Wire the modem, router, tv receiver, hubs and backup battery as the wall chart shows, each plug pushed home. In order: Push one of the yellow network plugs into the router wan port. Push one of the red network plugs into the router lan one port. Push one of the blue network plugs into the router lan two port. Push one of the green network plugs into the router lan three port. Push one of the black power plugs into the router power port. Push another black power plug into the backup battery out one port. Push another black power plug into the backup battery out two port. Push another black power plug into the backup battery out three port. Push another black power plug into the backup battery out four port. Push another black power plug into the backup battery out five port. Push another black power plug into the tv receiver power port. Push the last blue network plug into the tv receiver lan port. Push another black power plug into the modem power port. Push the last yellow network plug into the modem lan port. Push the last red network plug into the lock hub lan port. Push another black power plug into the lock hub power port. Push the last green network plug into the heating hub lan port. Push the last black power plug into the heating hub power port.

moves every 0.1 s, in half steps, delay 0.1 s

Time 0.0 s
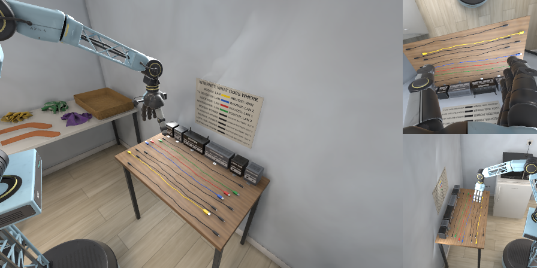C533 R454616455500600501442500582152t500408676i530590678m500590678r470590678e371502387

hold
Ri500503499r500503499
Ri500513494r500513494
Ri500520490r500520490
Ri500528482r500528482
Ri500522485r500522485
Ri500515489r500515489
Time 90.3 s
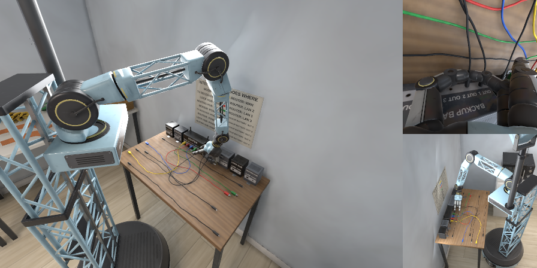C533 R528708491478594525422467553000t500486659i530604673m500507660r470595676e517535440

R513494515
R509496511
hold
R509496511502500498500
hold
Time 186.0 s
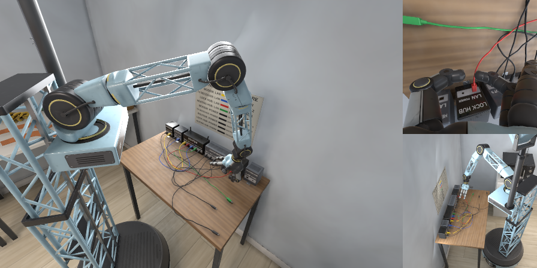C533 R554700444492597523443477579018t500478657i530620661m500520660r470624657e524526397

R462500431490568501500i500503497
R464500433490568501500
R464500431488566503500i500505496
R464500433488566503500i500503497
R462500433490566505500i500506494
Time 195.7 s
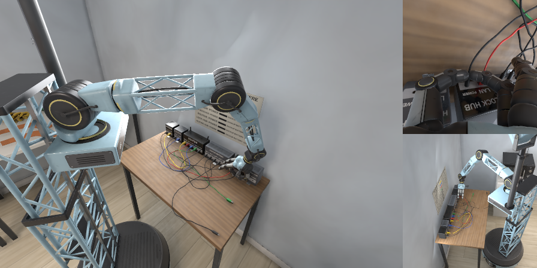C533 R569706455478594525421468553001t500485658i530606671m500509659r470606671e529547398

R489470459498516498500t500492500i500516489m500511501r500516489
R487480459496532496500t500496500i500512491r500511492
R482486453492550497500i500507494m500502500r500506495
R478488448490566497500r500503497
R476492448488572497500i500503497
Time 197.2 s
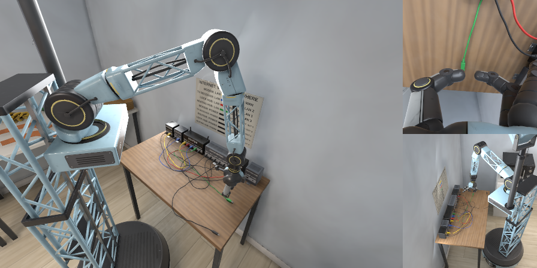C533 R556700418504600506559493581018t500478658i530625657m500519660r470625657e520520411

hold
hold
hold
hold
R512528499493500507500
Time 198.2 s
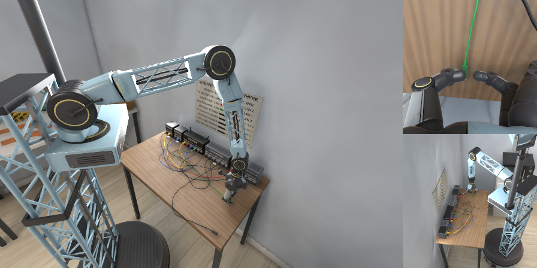C533 R558712416497600497563504578012t500481657i530624658m500516659r470623658e521533427

R500504504500500500500t500504498i500500499m500495498r500500501
R498502500t500498502i500504497m500505503r500503498
R498500494m500504502
R493500493
R493500493t500498502
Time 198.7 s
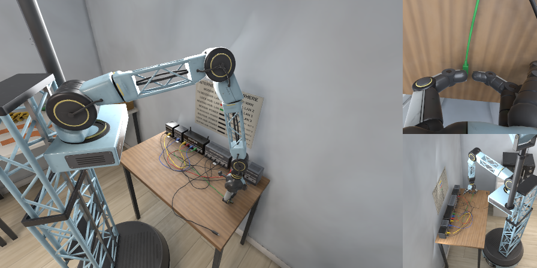C533 R558713415497600497563504577009t500483657i530625657m500515659r470624657e521535427

R493500491t500498502
R493502491
R491502493t500497502
R491502493
R493502493
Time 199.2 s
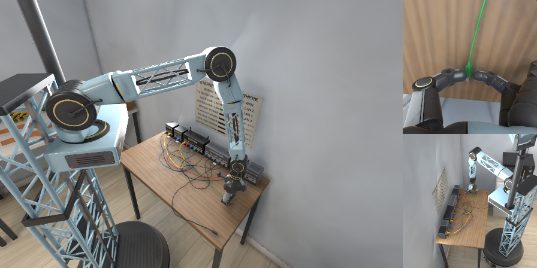C533 R556713413497600497563504577012t500481658i530625657m500517660r470624657e522534425

R493500493
R493498491t500501499
R493500491
R493500491
R493500493
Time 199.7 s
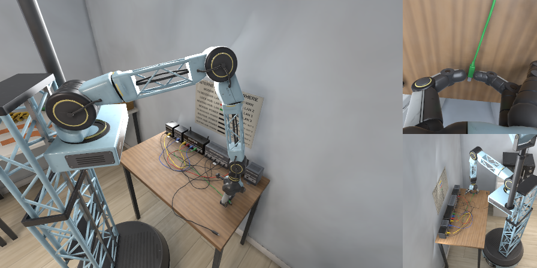C533 R554713411497600497563504577013t500481658i530625657m500517660r470624657e522533422

R493494493t500498500m500502500
R494472497502500498500m500503500
R496448504506500496500
R497440512509500493500
R495450514511500491500t500499500
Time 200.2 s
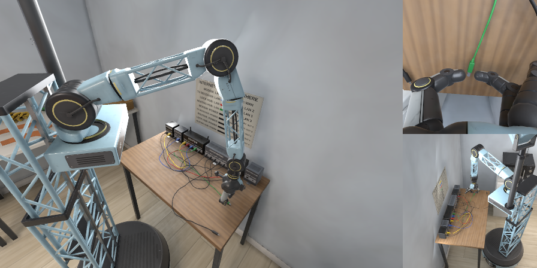C533 R553704411500600500563499577017t500479658i530625657m500519660r470624657e521524416

R497472510
R500490504
hold
hold
R498500498
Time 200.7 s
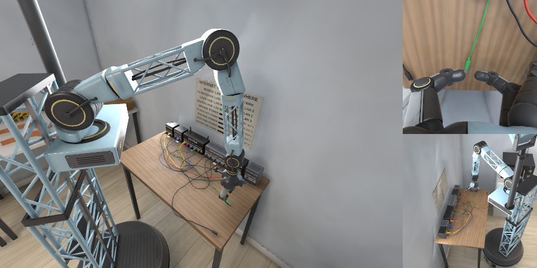C533 R553701413503600503563495577018t500479658i530625657m500520660r470624657e520520411

hold
hold
hold
R497516492502510500500t500502500m500498500
R495532486502522498500t500502499m500498499
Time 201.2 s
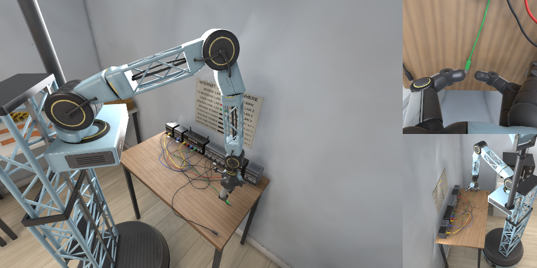C533 R553702412503600504565495576017t500479658i530625657m500519660r470625657e521521410

R495542484502526498500t500506497i500495504m500491496r500496503
R497540486502526496500t500502500i500500501m500498500r500500499
R497536492502516498500t500504498i500497502m500494497r500498502
R500528496502506498500t500499501i500503498m500502502r500503498
R500518498t500499501m500502502
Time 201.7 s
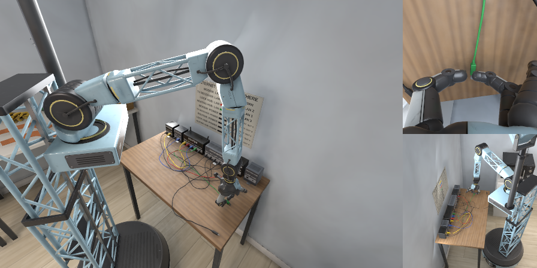C533 R552711409505600504577493563008t500483656i530622659m500514658r470624658e524528404

R500510500
hold
hold
R502502504m500502501
R506502505
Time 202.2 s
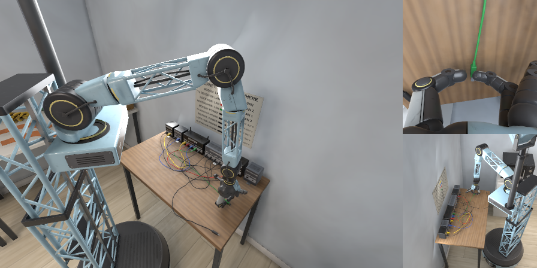C533 R552713409506600505577492563010t500482658i530624657m500515659r470625657e525530403

R507502507
R509502507m500503502
R509502507
R509502507
R508500505m500502502
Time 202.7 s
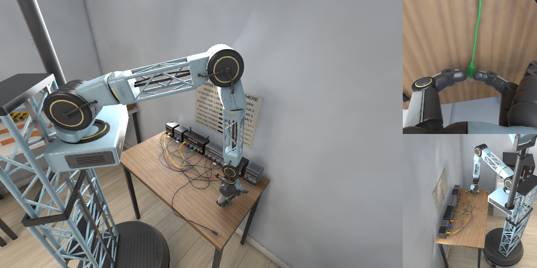C533 R554713412506600505577492563012t500481658i530624658m500517660r470625657e525531405

R508500505m500500501
R506500505m500499499
R507500507
R509498507
R509498507
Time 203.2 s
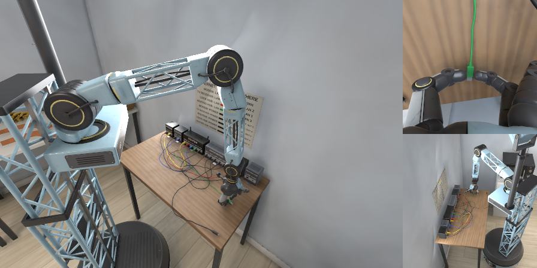C533 R556713413506600505577493563012t500481658i530624658m500517660r470625657e525531407

R509500507
R508496505t500498500m500502500
R502472504t500497500m500503500e490476521
R496448502498500502500e482454526
R488440503e478446526
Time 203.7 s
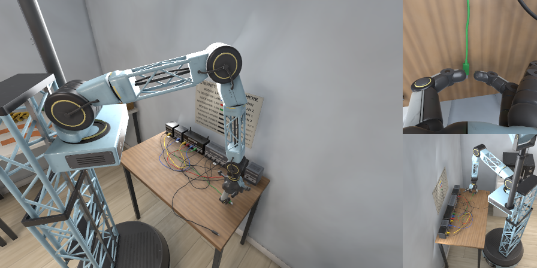C533 R557707414505600504577493563016t500479658i530624658m500519660r470625657e523527412

R484450503498500502500e480454524
R488472503
hold
R500500500
hold
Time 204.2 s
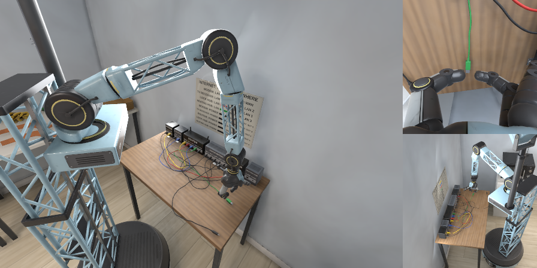C533 R555701415505600504577494563018t500478658i530624658m500520660r470625657e520520415

hold
hold
R495518506502502498500
R489538513505502494500
R487554511507502491500
R491558507507502491500
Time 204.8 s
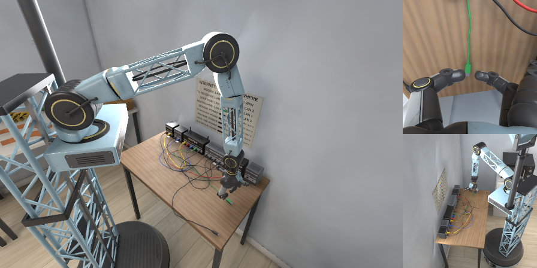C533 R554706417507600506578491562018t500478658i530624658m500520660r470625657e523526407

R495548506505502494500
R496532504
R498516502
hold
hold
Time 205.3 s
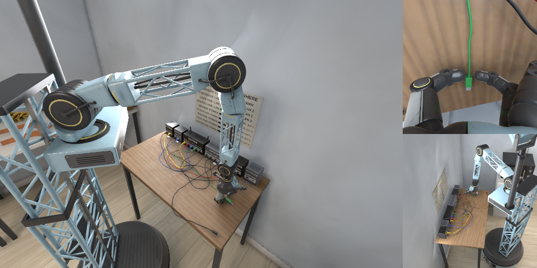C533 R553715418511599508578487561018t500478658i530624658m500520660r470625657e526533400

Rt500503500m500498500
Rt500506500m500495500
hold
Rm500495500
Rt500503500m500495500
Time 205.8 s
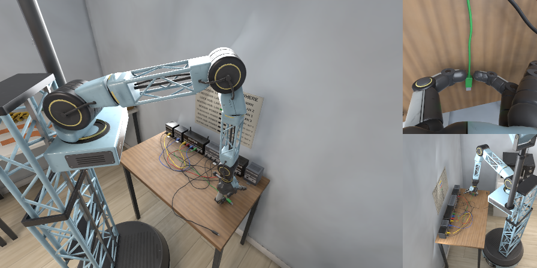C533 R553715418511599508578486561010t500482658i530624658m500516660r470625657e526533399

Rt500503500m500495500
Rt500503500m500495500
Rt500504500m500495500
Rt500504500m500496500
Rt500504500m500499500
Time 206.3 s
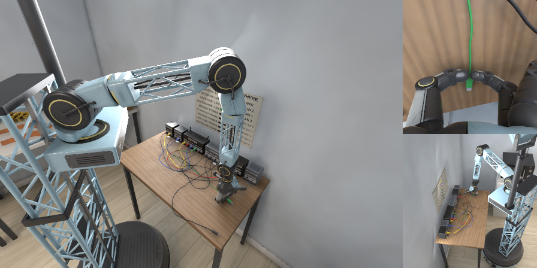C533 R553715418511599509578486561000t500487658i530624658m500509660r470625657e526533399

Rt500500499m500498499
Rt500501498i500499501m500495497r500498501
Rt500502497i500496504m500494496r500495504
Rt500503498i500494505m500494497r500494505
Rt500504498i500492507m500493497r500495504
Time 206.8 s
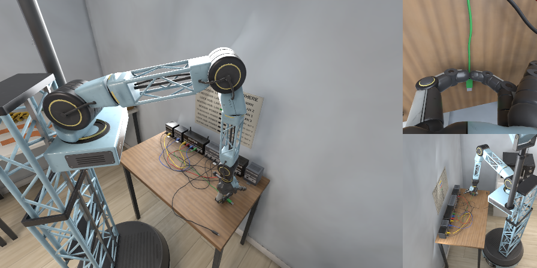C533 R553715418511599509578486561000t500487658i530623658m500509660r470620661e526533399

Rt500503499i500492506m500495498r500496503
Rt500502499i500493505m500496498r500499501
R500498500i500496503
R500484500500498500500i500496502
R500470500502494500500i500497502r500502498
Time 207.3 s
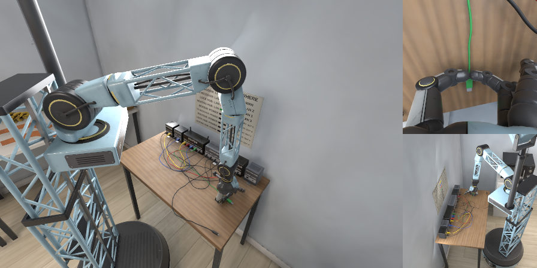C533 R553715418511599509578486561000t500487658i530612667m500509660r470612667e526533399

R504462502502480500500
R506466501502462500500i500497502
R513466509504446500500
R519468512506436501500t500503499i500497502m500495497r500504497
R525474516506432501500t500503498i500496502m500494496r500503498
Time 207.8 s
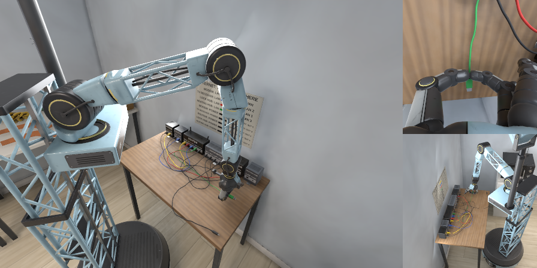C533 R554706419509599513559485579000t500487658i530608670m500509660r470609670e524526396

R532480517504430502500t500504498i500495503m500493496r500502499
R532488521504430502500i500494503r500501500e504510500
R532494521504432504500t500505497i500494503m500492495r500499500e506520501
R532500521504432504500i500494503r500498501e510532501
R532506521504432504500i500494503e510536501
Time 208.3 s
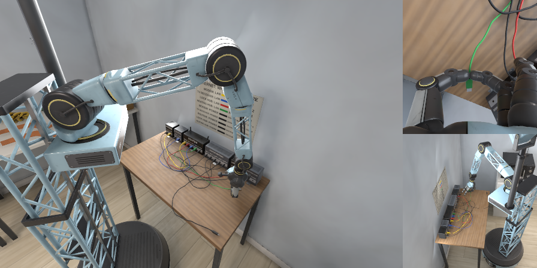C533 R562702425495598519495481598000t500487658i530600674m500508660r470608671e525528394

R532510523504432504500i500495502e512544505
R532514523504432504500e513550511
R532516525502434504500e513554517
R532516527500438504500e510552523
R531512530500452504500e508548525
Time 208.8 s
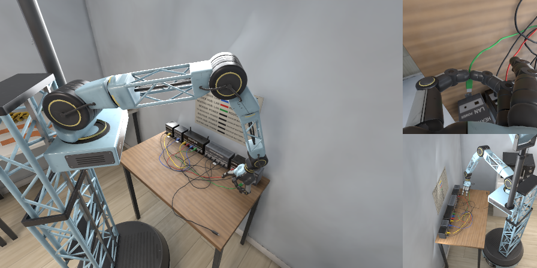C533 R569705430482597515443477579000t500487658i530595676m500508660r470603673e527538396

R527508530500468502500e504536528
R527506532500484500500
R527506532
R516504519t500504498m500493496
R507500507t500503499i500501500m500495498
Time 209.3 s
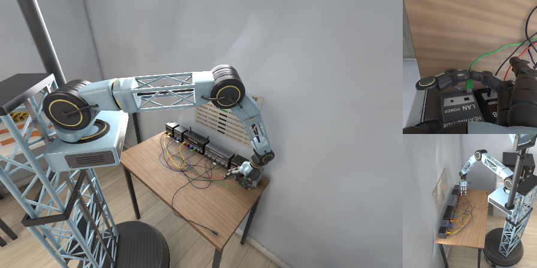C533 R577707438476597509425476561000t500487658i530595676m500508660r470603673e529548403

Rt500502499i500506497m500496498r500508495
Ri500508496r500509494
Ri500509496r500509493
Ri500507496r500506495
hold
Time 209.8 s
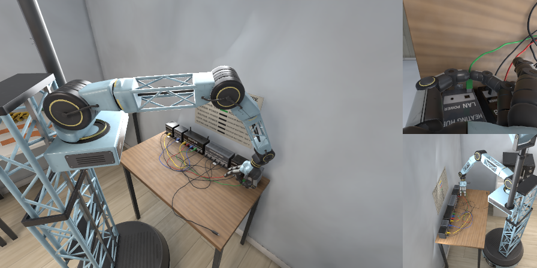C533 R578707439477597509425476561000t500487658i530602673m500508661r470609669e529549404

hold
R513500511502502500500i500503498r500507495
R524502520502504500500i500504498
R520506518502504500500r500508494
R509508513502502502500
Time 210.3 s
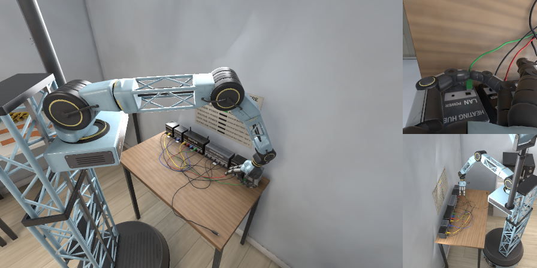C533 R581707442477597511426475563000t500487658i530608669m500508661r470611668e529552404

R507502507515500517500
R506498503524500526500
R506498503506500505500
R501496508484500479500
R497492512482500477500
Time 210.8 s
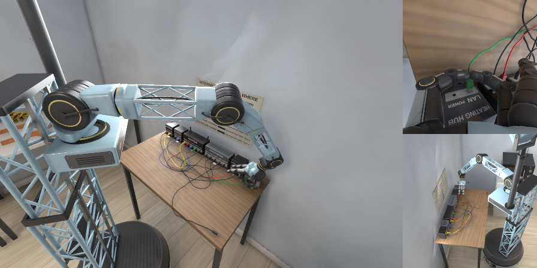C533 R582708442468593519429463560000t500487658i530609669m500509661r470612667e530560399

hold
R504502498498500498500
hold
hold
R500498504504498502500t500503498i500501499m500495497
